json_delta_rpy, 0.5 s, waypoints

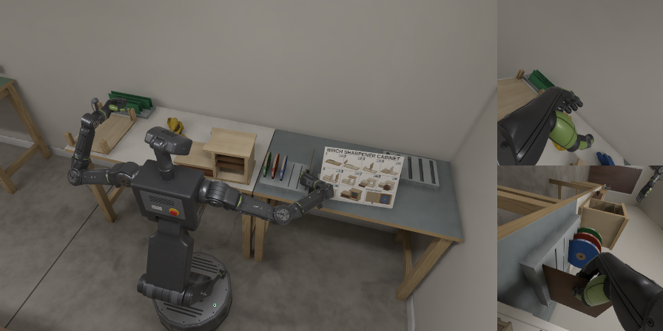R 481 -589 108, 89 3 -46, -3 100 2, 0, tips 15 36 124, 22 50 125, 4 51 124, -13 50 123, -28 50 110. L 399 406 460, 67 -69 -26, -72 -70 -2, 60, tips 15 -10 124, 21 -85 126, 4 -84 126, -13 -85 122, -28 -87 109. Base. Camera -865 -600 1528, 68 18 -71, 27 -96 1

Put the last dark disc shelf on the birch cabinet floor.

{"right": {"position": {"x": -0.3, "y": -0.3, "z": 13.1}, "rotation": {"roll": 0.1, "pitch": 0.1, "yaw": 0.0}, "thumb": {"thumb_x": 3.8, "thumb_y": 34.3, "thumb_z": -17.7}, "index": {"index_x": -2.9, "index_y": -16.3, "index_z": -7.9}, "middle": {"middle_x": 0.6, "middle_y": -7.3, "middle_z": -3.6}, "ring": {"ring_x": 0.9, "ring_y": -5.9, "ring_z": -3.0}, "little": {"little_x": 1.2, "little_y": -2.2, "little_z": -1.3}}, "left": {"position": {"x": 0.0, "y": -0.1, "z": 0.0}, "rotation": {"roll": -0.1, "pitch": -0.1, "yaw": 0.0}, "thumb": {"thumb_x": 0.1, "thumb_y": 0.3, "thumb_z": 0.0}, "middle": {"middle_x": 0.1, "middle_y": -0.7, "middle_z": 0.0}, "ring": {"ring_x": 0.0, "ring_y": -0.1, "ring_z": 0.0}, "little": {"little_x": -0.1, "little_y": 0.1, "little_z": 0.0}}}
